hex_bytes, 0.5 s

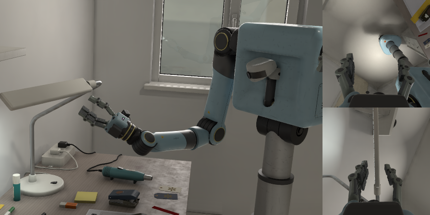R -225 320 1355, -84 -54 -5, 53 -79 -29, 46. L 431 127 966, 0 100 0, -63 0 78, 104. Camera 703, 1 23 97, 100 -5 0

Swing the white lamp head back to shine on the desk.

72F80FB477E080881D8FB800800800800800800000
